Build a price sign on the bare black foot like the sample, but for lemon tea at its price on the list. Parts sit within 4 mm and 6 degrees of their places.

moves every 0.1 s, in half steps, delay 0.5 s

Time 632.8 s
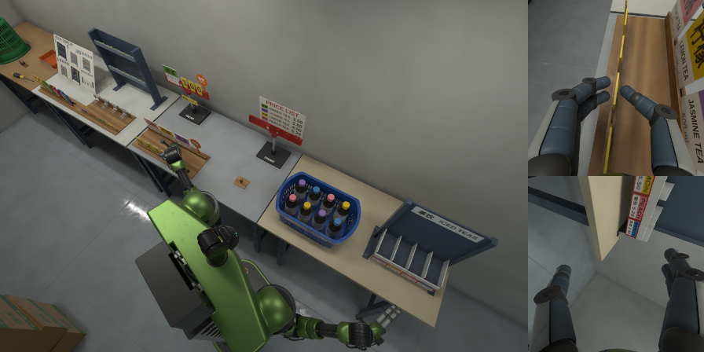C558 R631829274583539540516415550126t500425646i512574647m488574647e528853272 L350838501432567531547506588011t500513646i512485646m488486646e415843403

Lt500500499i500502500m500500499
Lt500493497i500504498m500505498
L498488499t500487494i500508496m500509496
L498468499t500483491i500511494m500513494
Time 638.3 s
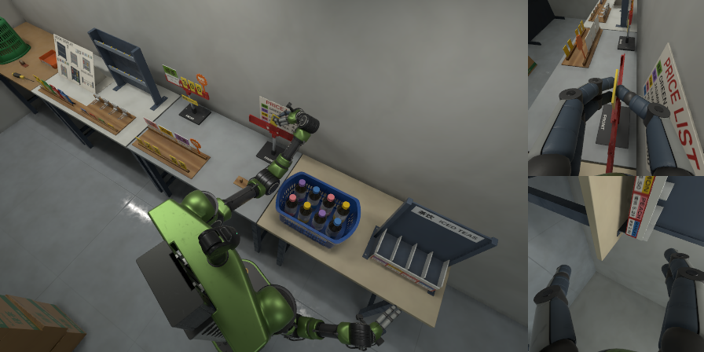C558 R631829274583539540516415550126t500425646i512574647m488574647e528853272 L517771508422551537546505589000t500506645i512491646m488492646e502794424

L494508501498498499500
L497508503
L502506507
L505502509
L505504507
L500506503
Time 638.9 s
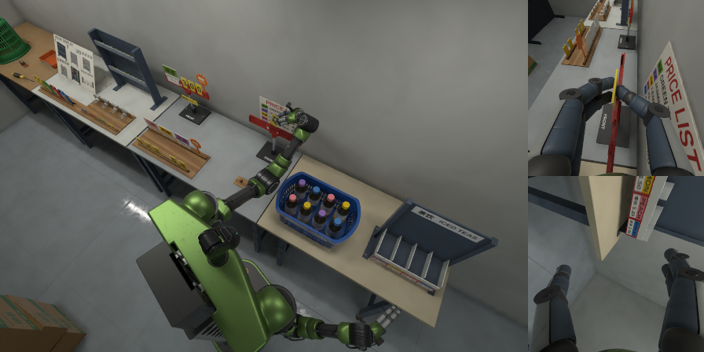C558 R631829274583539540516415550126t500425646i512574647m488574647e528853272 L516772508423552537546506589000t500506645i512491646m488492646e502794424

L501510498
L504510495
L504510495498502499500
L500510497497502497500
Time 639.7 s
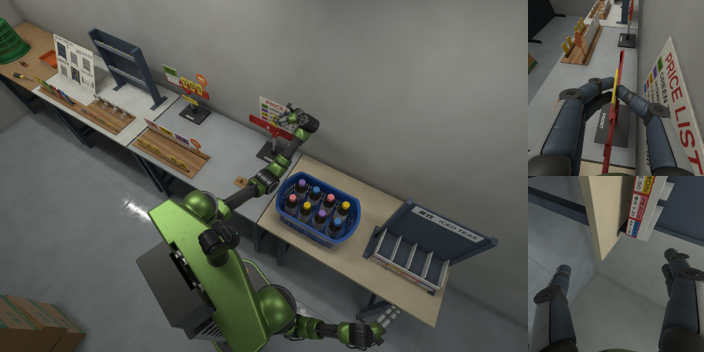C558 R631829274583539540516415550126t500425646i512574647m488574647e528853272 L518775509423552536545506589000t500506645i512491646m488492646e502794424

L486506504492500488500
L487508503493500489500
L490510502493500489500
L492512501495500491500
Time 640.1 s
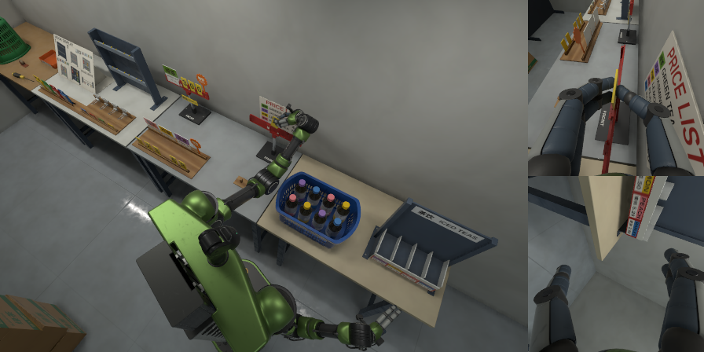C558 R631829274583539540516415550126t500425646i512574647m488574647e528853272 L517777509424555535546507589000t500506645i512491646m488492646e501795425

L493512502
L494512501
L497512500
L497512500
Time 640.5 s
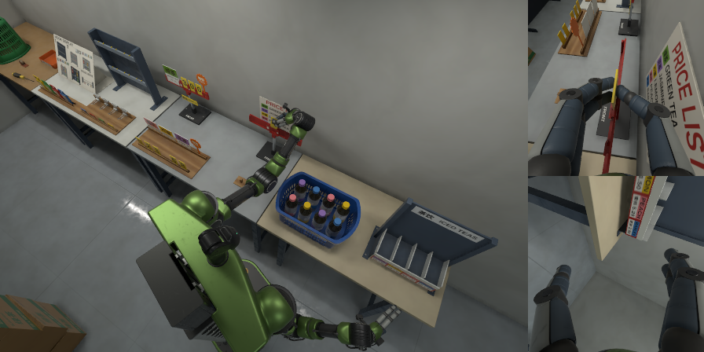C558 R631829274583539540516415550126t500425646i512574647m488574647e528853272 L515778510429562533547507588000t500506645i512491646m488492646e499795427

L497514500
L497514497
L497514497
L498512499
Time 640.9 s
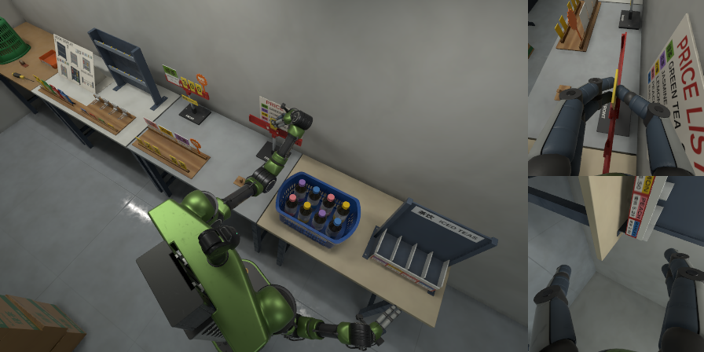C558 R631829274583539540516415550126t500425646i512574647m488574647e528853272 L515781510431565531547507588000t500506645i512491646m488492646e498795427

L498512499
L498514499
hold
L498498499
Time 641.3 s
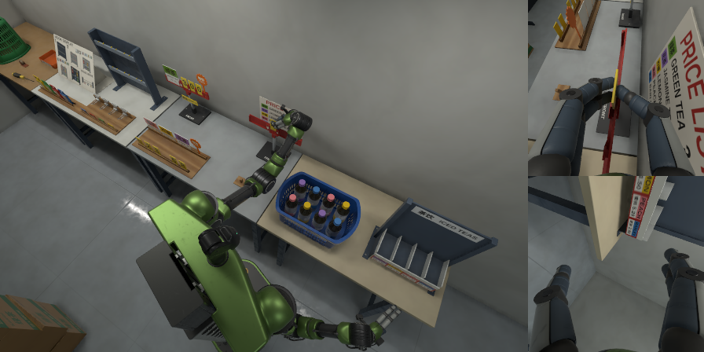C558 R631829274583539540516415550126t500425646i512574647m488574647e528853272 L514783511431565531547507588000t500506645i512491646m488492646e497797427

hold
hold
hold
hold
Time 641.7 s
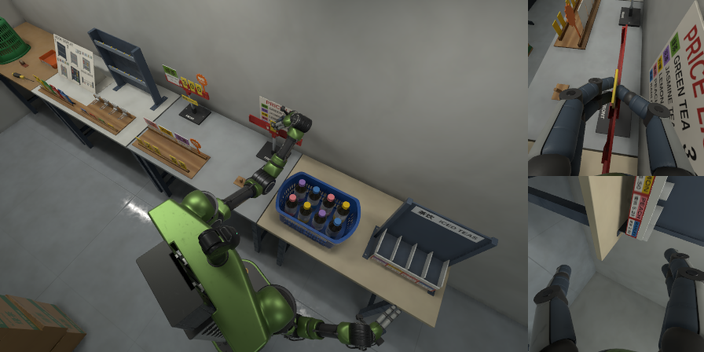C558 R631829273583539540516415550126t500425646i512574647m488574647e528853272 L514785510431565532547507588000t500506645i512491646m488492646e497798426

hold
Lt500488495m500512495
L497498500t500495498i500506498m500505498
L497496500t500501500i500499500m500499500
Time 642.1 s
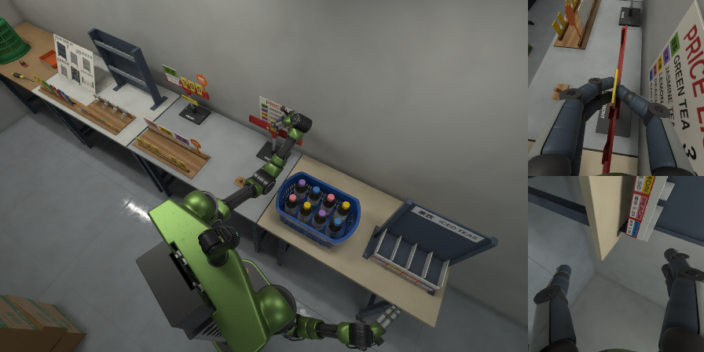C558 R631829274583539540516415550126t500425646i512574647m488574647e528853272 L515785511431565531547507588000t500506645i512491646m488492646e497798426

L497492500t500502500i500498500m500498500
L498478499t500503500i500497500m500497500
L497460497t500503500i500496500m500496500
L491438498t500511500i500491500m500491500
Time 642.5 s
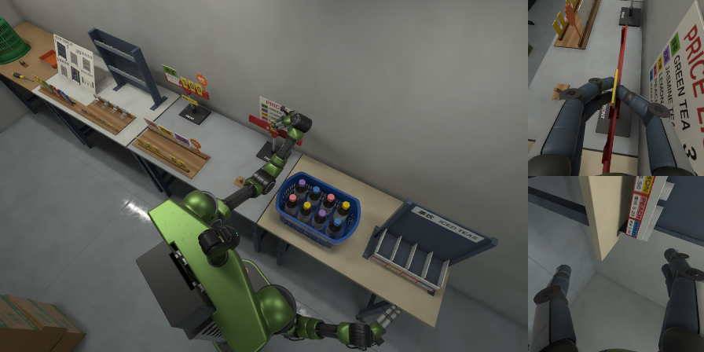C558 R631829274583539540516415550126t500425646i512574647m488574647e528853272 L515785510431565531547507588000t500506645i512492646m488492646e497798426

L481424497t500514500i500489500m500489500
L454424493
L427434488498498499500
L396454484
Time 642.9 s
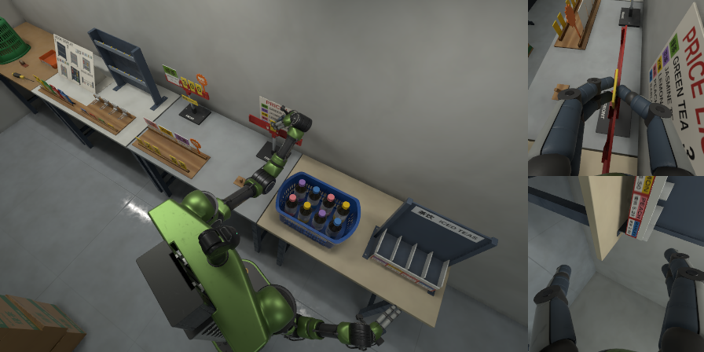C558 R631829274583539540516415550126t500425646i512574647m488574647e528853272 L514783511431565531547507588003t500509646i512489646m488489646e498796427

L376472483500498497500
L365492481
L362504481
L362518481498498499500
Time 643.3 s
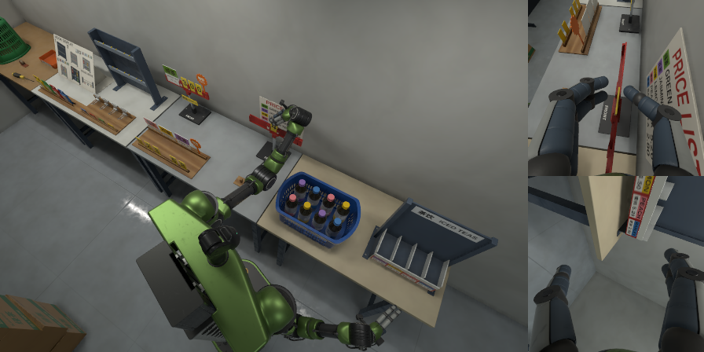C558 R631829273583539540516415550126t500425646i512574647m488574647e528853272 L510771510431565531547507588026t500522646i512479646m488479646e497792430

L365528481
L368538481497498500500
L370546480497498500500
L372550482
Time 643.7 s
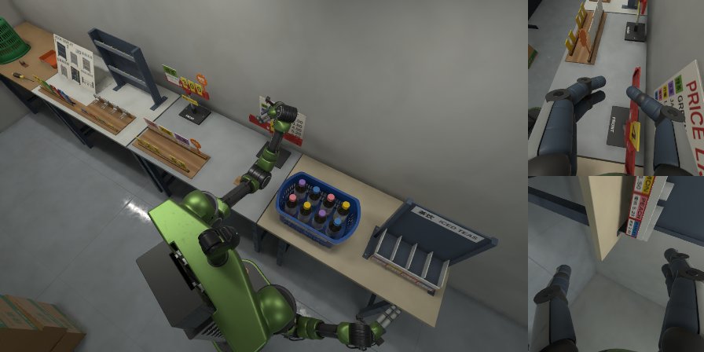C558 R631829274583539540516415550126t500425646i512574647m488574647e528853272 L490767507432566531546507588029t500524646i512478646m488478646e488799433

L373554480
L374554476
L374556473501498498500
L375552471
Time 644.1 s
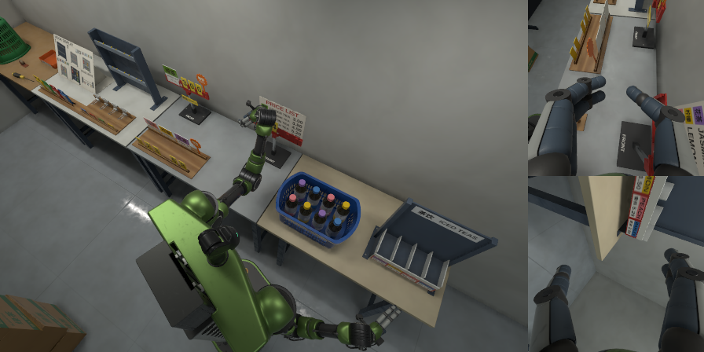C558 R631829274583539540516415550126t500425646i512574647m488574647e528853272 L468772504432567530546507588029t500524646i512478646m488478646e475810435

L374552470
L374548470503500500500
L372550469
L374550470503502500500
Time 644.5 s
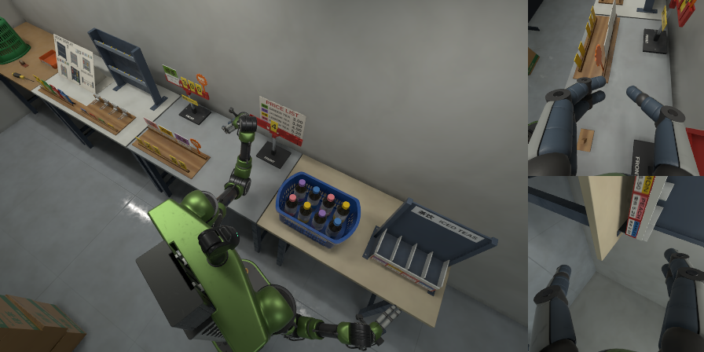C558 R631829274583539540516415550126t500425646i512574647m488574647e528853272 L446781501432567529546508589029t500524646i512478646m488478646e461821432

L374552470503500500500
L376554474
L376558477503500500500
L379564482
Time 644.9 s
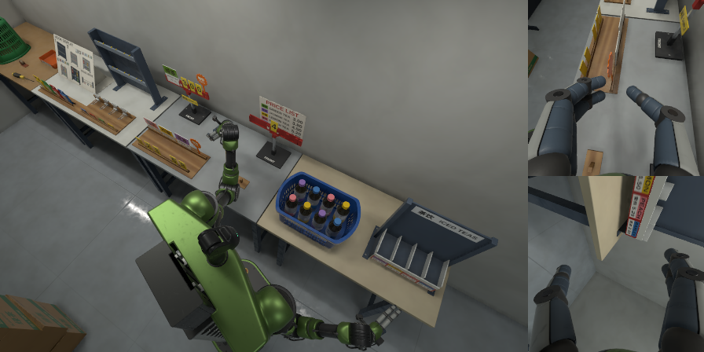C558 R631829274583539540516415550126t500425646i512574647m488574647e528853272 L425790496432567530545506589029t500524646i512478646m488478646e447830426

L382568485500502500500
L386574490
L390576494499500502500
L400576498499500502500
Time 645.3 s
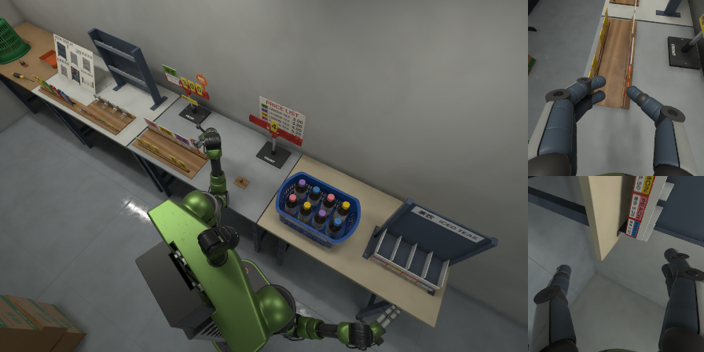C558 R631829274583539540516415550126t500425646i512574647m488574647e528853272 L406798492433567531546505589029t500524646i512478646m488478646e437836420

L412568499499500502500
L426558501499500502500
L442548501
L457534501
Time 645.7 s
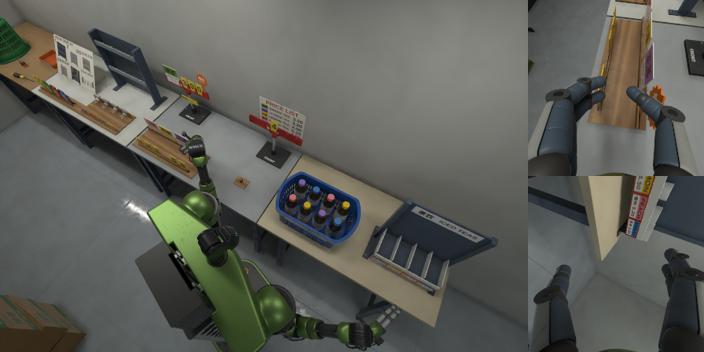C558 R631829274583539540516415550126t500425646i512574647m488574647e528853272 L386810490433567532547505588029t500524646i512478646m488478646e427842409

L469524500
hold
L491506498500500500500
hold
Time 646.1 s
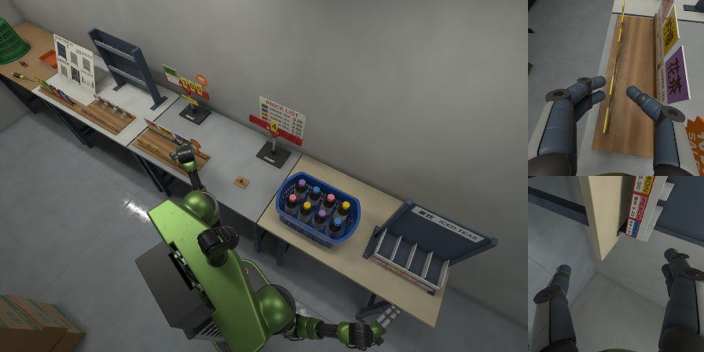C558 R631829274583539540516415550126t500425646i512574647m488574647e528853272 L369823490432567531546506588029t500524646i512478646m488478646e422846401

hold
hold
hold
hold
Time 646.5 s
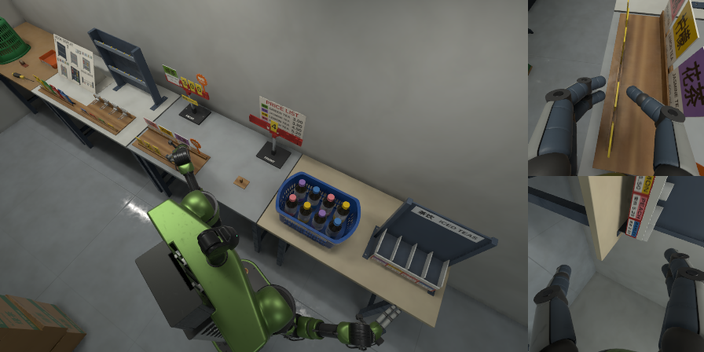C558 R631829274583539540516415550126t500425646i512574647m488574647e528853272 L364827491432567531546506588029t500524646i512478646m488478646e421846400

L501498498
hold
hold
L500498497
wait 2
L498510499t500495500i500505500m500505500
L499524502
L499542502500502500500t500495500
L499550502t500495500i500505500m500505500
L498548499t500495500i500505500m500505500
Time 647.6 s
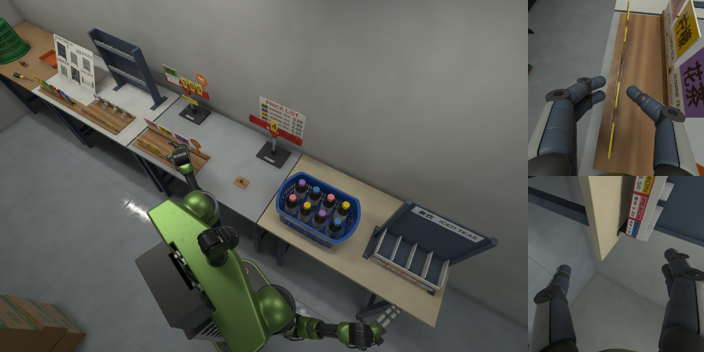C558 R631829274583539540516415550126t500425646i512574647m488574647e528853272 L365827491432567531546506588029t500524646i512478646m488478646e421846400

L498536499t500495500m500505500
L498520499t500495500i500505500m500505500
Lt500495500i500505500m500505500
Lt500495500i500505500m500505500
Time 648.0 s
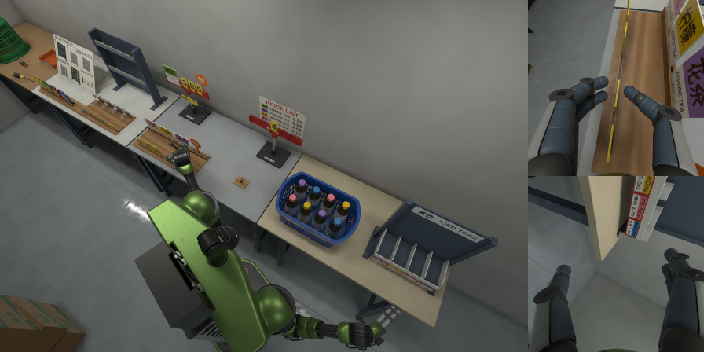C558 R631829274583539540516415550126t500425646i512574647m488574647e528853272 L365831491432567531546506588021t500519646i512482646m488482646e422847398

Lt500495500i500505500m500505500
Lt500495500i500505500m500505500
Lt500499500i500505500m500502500
Lt500496498i500502499m500503499
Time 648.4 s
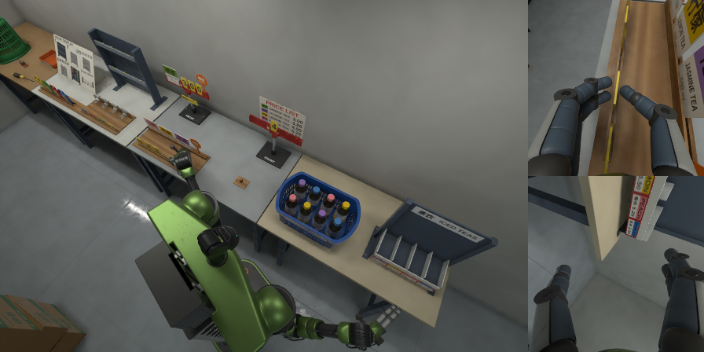C558 R631829274583539540516415550126t500425646i512574647m488574647e528853272 L364838491432567531547507588009t500513646i512487647m488488647e424849394

L498500499t500490494i500506496m500507496
L498490499t500484491i500510494m500511494
L498470499t500484492i500512494m500512494
L504440501500500503500t500486493
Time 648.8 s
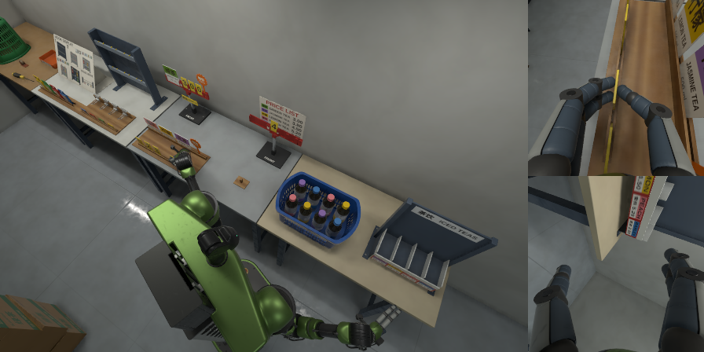C558 R631829274583539540516415550126t500425646i512574647m488574647e528853272 L364838491432567531547507588000t500509646i512492647m488492647e424849394

L509410505502498507500
L524390512504498511500
L540380521507498514500
L560384524507498516500
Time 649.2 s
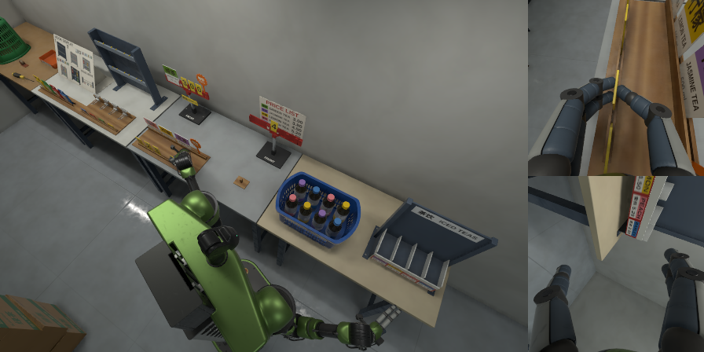C558 R631829274583539540516415550126t500425646i512574647m488574647e528853272 L364837491432567531547507588000t500507644i512492646m488492646e423849395

L576390524507498516500
L591402522506498515500
L602410515505498512500
L611422507504498508500
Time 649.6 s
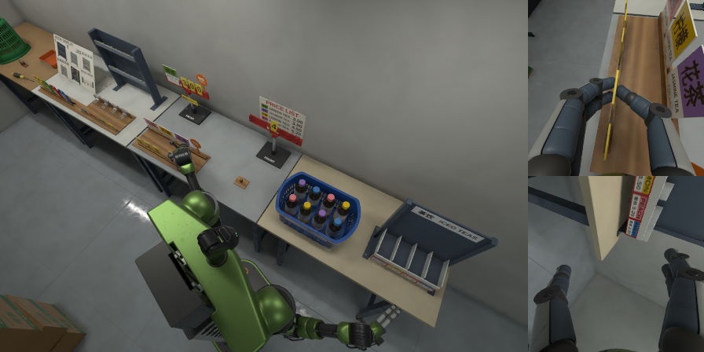C558 R631829274583539540516415550126t500425646i512574647m488574647e528853272 L367823493429563532546507588000t500507644i512492646m488492646e422845403

L617430501
L622438495500498503500
L624444492499496502500
L627448489
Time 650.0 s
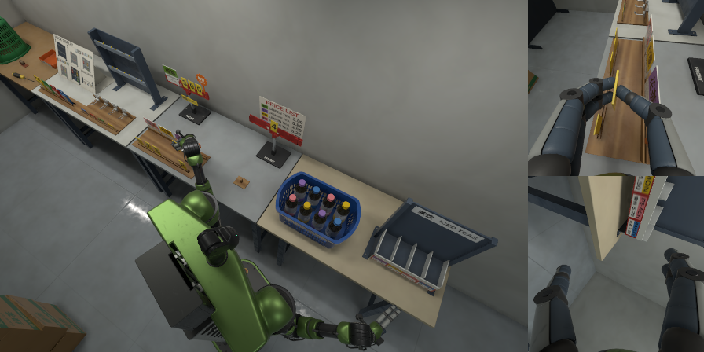C558 R631829274583539540516415550126t500425646i512574647m488574647e528853272 L380805497424555533545508589000t500507644i512492646m488492646e427840413

L628452487498498499500
L631458487497498497500
L631462487497498497500
L631464487497498497500
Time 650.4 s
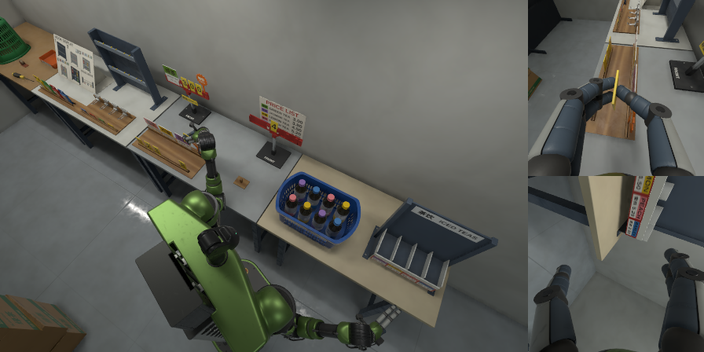C558 R631829274583539540516415550126t500425646i512574647m488574647e528853272 L400793497422553533543509590000t500507644i512492646m488492646e438836421

L632466488497498497500
L632468488495496496500
L633470491
L633470494494496498500
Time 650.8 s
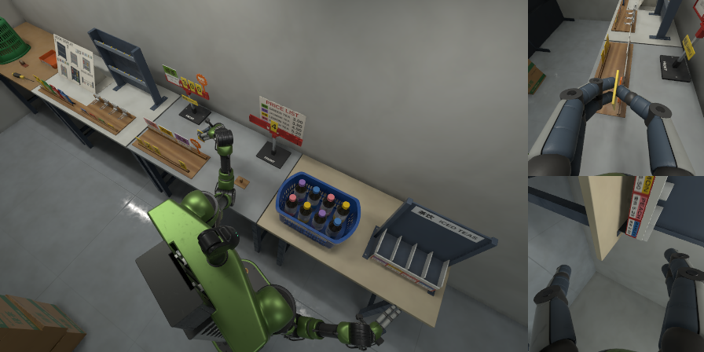C558 R631829274583539540516415550126t500425646i512574647m488574647e528853272 L419786496421553531542509590000t500507644i512492646m488492646e449832424

L634472495494498498500
L635474498494498498500
L635476498496498499500
L635478501496498499500
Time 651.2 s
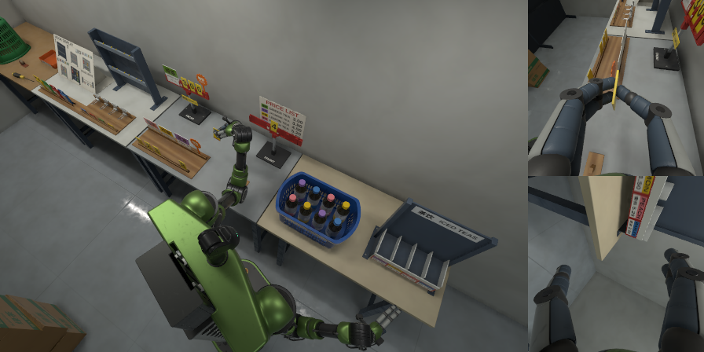C558 R631829274583539540516415550126t500425646i512574647m488574647e528853272 L444780494422555529541511591000t500507644i512492646m488492646e468823427

L634478502496498499500
L634480505
L634482505498498499500
L633484507500500500500
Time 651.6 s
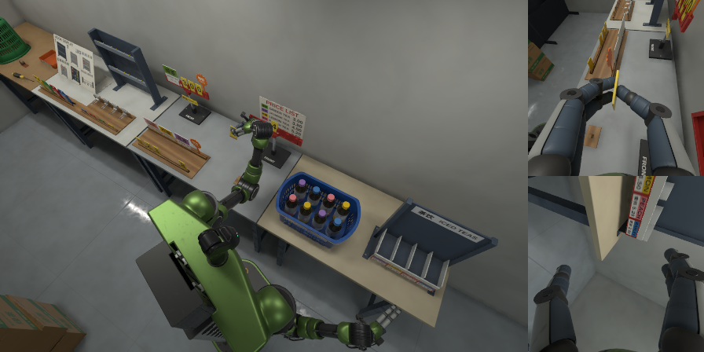C558 R631829274583539540516415550126t500425646i512574647m488574647e528853272 L467775493422557525539514591000t500507644i512492646m488492646e482815427

L632486511503502500500
L625490513504504501500
L615494515509508502500
L597498518512510502500t500487494m500513494
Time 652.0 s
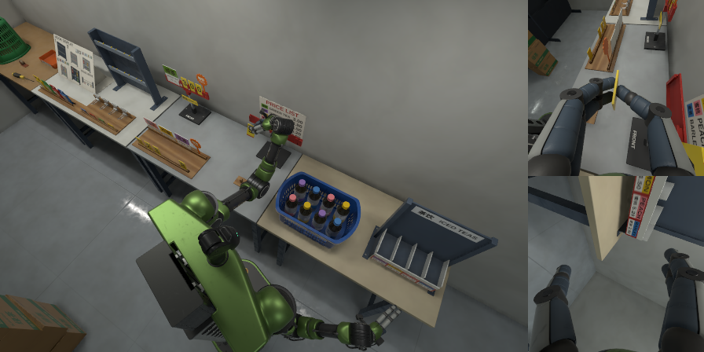C558 R631829274583539540516415550126t500425646i512574647m488574647e528853272 L491772494421557523538516591000t500507644i512492646m488492646e494804425

L577504520516512500500
L556506521516512500500
L540508518513510500500
L523506514
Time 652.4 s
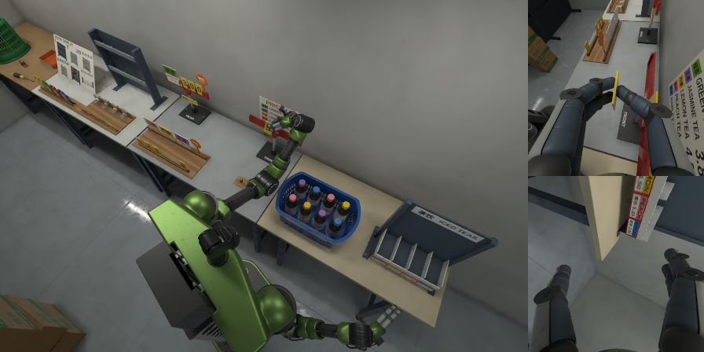C558 R631829274583539540516415550126t500425646i512574647m488574647e528853272 L513770496421556524538515591000t500507644i512492646m488492646e504792423

hold
hold
hold
hold
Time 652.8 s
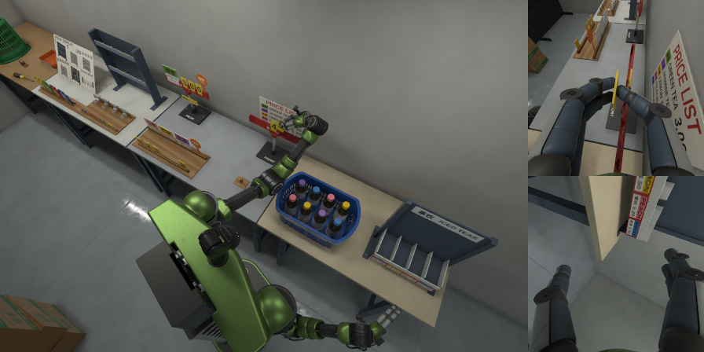C558 R631829273583539540516415550126t500425646i512574647m488574647e528853272 L527771499422553533544508590000t500507645i512492646m488493646e508789420

hold
hold
hold
L496500502
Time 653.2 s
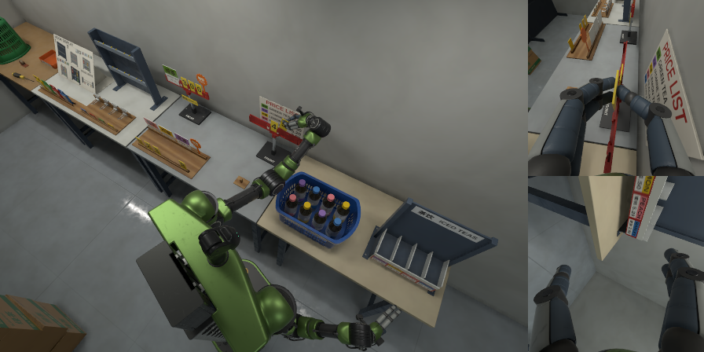C558 R631829273583539540516415550126t500425646i512574647m488574647e528853272 L529771501423552535545506589000t500507645i512492646m488493646e508789420

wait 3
L497498497502500501500
L499502494
L501504493502500504500
L501508493502500504500
L498508496
L502508501
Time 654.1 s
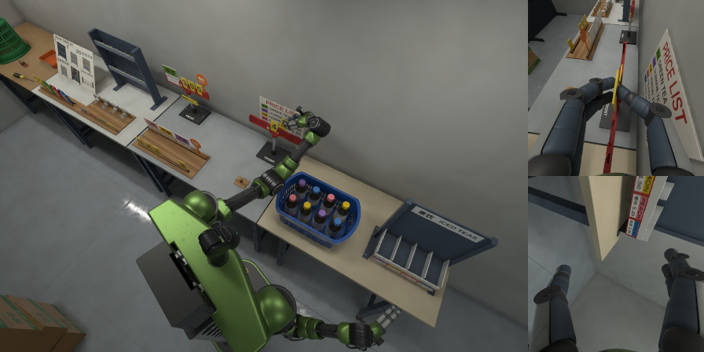C558 R631829273583539540516415550126t500425646i512574647m488574647e528853272 L529771501423552536545506589000t500507645i512492646m488493646e508789420

L502504507
L504504508
L502506507
L500510503
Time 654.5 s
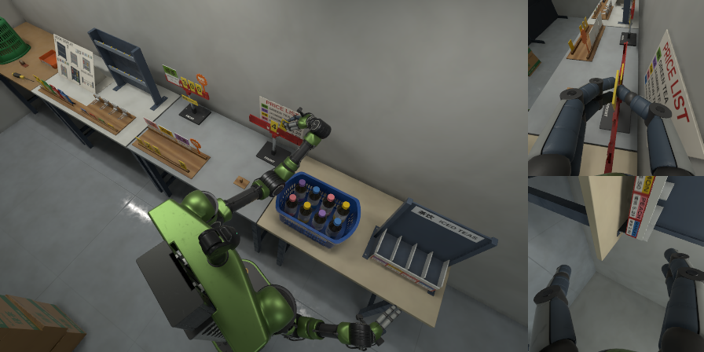C558 R631829273583539540516415550126t500425646i512574647m488574647e528853272 L529773500421550536545506589000t500507645i512492646m488493646e508790419

L501510498
L504510495
L501510496500500497500
L497510497498500496500
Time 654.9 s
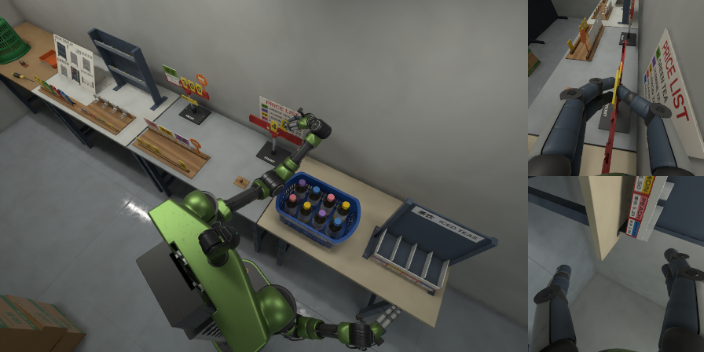C558 R631829273583539540516415550126t500425646i512574647m488574647e528853272 L530774501421550536545506589000t500507645i512492646m488493646e508790419

L490510502496500492500
L486508504493500489500
L486506504493500486500
L486506504492500488500
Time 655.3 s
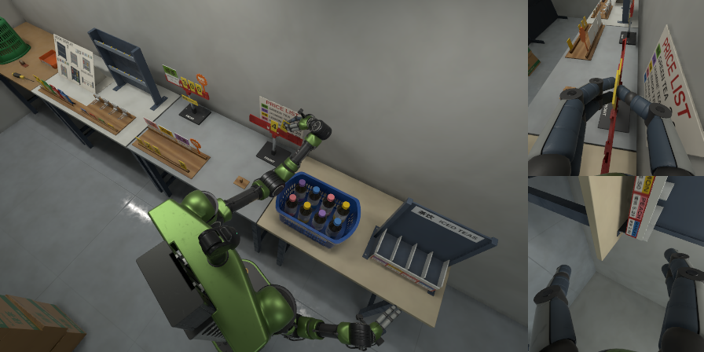C558 R631829273583539540516415550126t500425646i512574647m488574647e528853272 L531776501422550536545506589000t500507645i512492646m488493646e508790419

L487506503492500488500
L487508503493500489500
L490510502495500491500
L490512502496500492500
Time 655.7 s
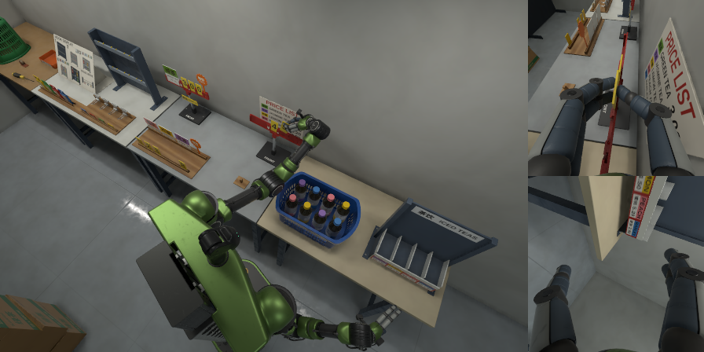C558 R631829273583539540516415550126t500425646i512574647m488574647e528853272 L529778501424556535545506589000t500507645i512492646m488493646e507791420

L493512502497500495500
L494512501t500488495
L496514499
L497514500
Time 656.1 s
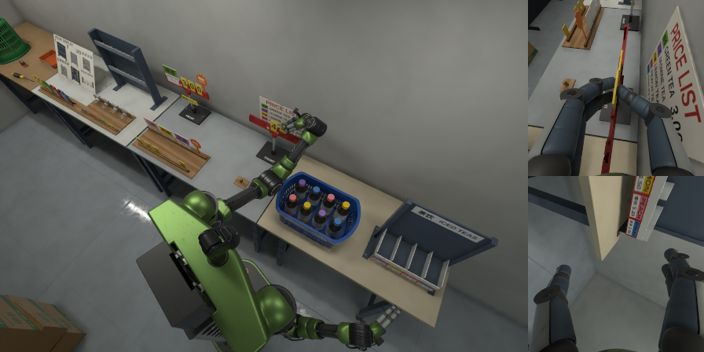C558 R631829273583539540516415550126t500425646i512574647m488574647e528853272 L528779502428561533546507589000t500507645i512492646m488493646e506791421

L497514500
L497512500
L497514500
L497514500
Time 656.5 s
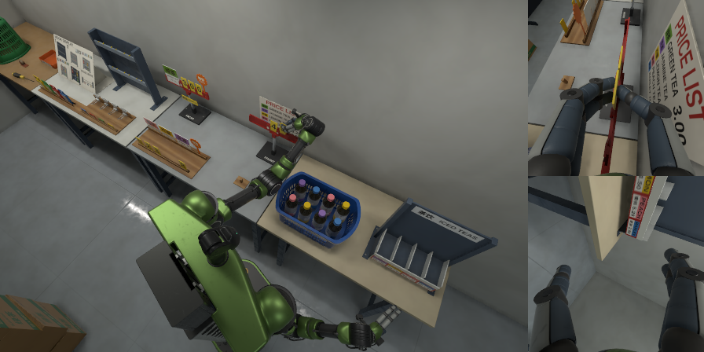C558 R631829273583539540516415550126t500425646i512574647m488574647e528853272 L527781502430564531546507588000t500507645i512493646m488493646e505793422

L496514499
L496512499
L498498499
hold
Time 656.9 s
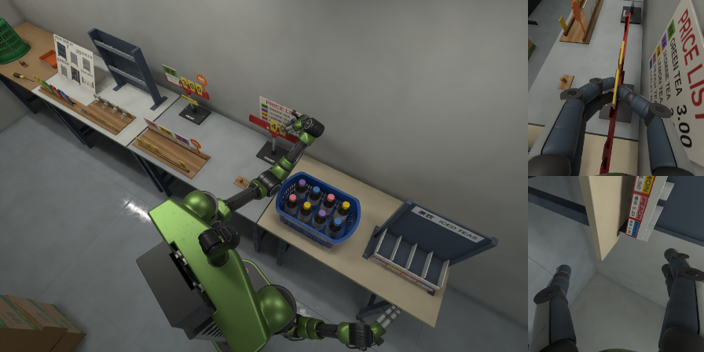C558 R631829274583539540516415550126t500425646i512574647m488574647e528853272 L527784502430564531546507589000t500507645i512493646m488493646e504794421

hold
hold
hold
hold
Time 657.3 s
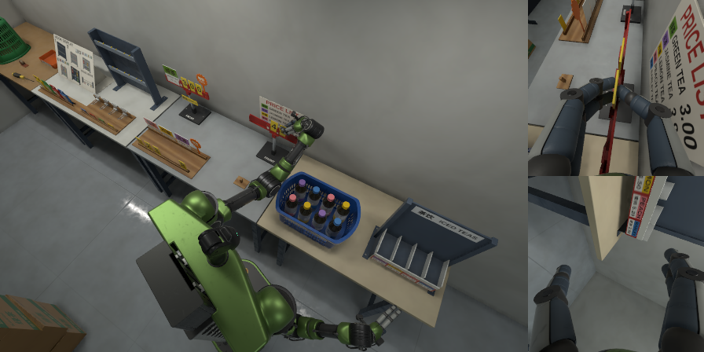C558 R631829273583539540516415550126t500425646i512574647m488574647e528853272 L527785502430564532546507588000t500507645i512493646m488493646e504796421

hold
Lt500489495i500511495m500511495
Lt500495498i500505498m500505498
L496496499t500501500i500499500m500499500
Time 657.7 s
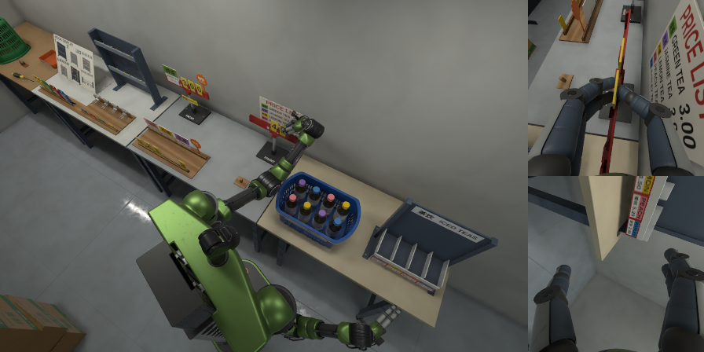C558 R631829274583539540516415550126t500425646i512574647m488574647e528853272 L527785502430564531546507588000t500507645i512493646m488493646e504795421

L496490499t500502500i500498500m500498500
L497476500t500503500i500497500m500497500
L497458500t500504500i500496500m500496500
L490436499t500510500i500491500m500491500
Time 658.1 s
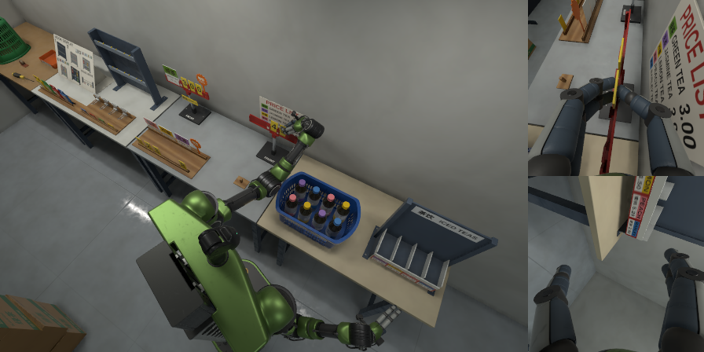C558 R631829273583539540516415550126t500425646i512574647m488574647e528853272 L527785502430564531546507588000t500508645i512492646m488493646e504795421

L479420500498500499500t500512500i500489500m500488500
L450420507497498497500t500510500i500490500
L420430514495498496500t500506500
L388452518
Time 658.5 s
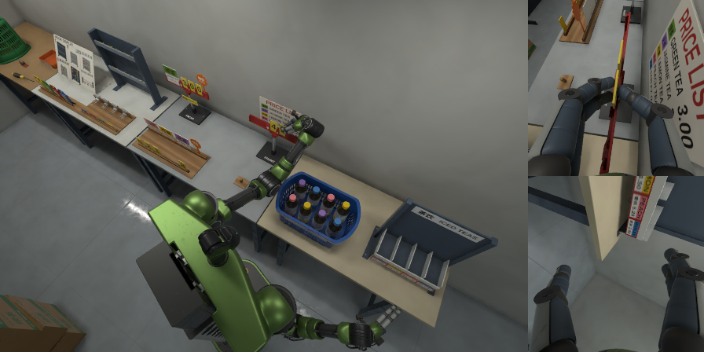C558 R631829274583539540516415550126t500425646i512574647m488574647e528853272 L527782503430564531546507588004t500511645i512489646m488490646e504793422

L369470523494498498500
L360486524494496498500
L357498524
L356508523496496499500
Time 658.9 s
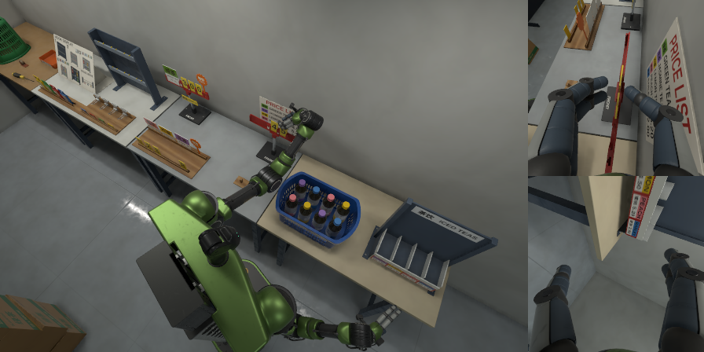C558 R631829273583539540516415550126t500425646i512574647m488574647e528853272 L521769503430565530546508589027t500522645i512479646m488479646e504787425

L357514521497498497500
L357518521497498497500
L360524521497498497500
L360528521
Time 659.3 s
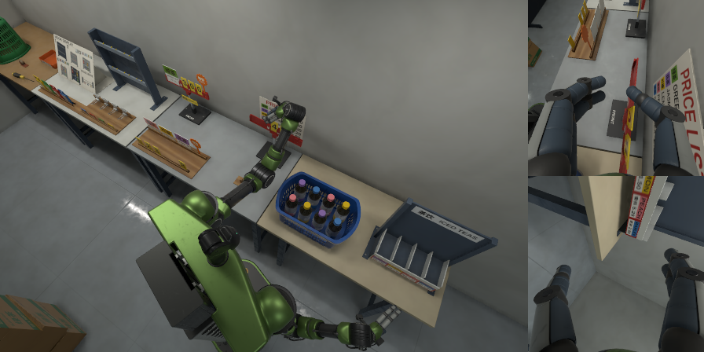C558 R631829274583539540516415550126t500425646i512574647m488574647e528853272 L498766508431567527544510589029t500523645i512478646m488478646e494792433

L362532518497498497500
L362536515
L362538515497500497500
L363542514
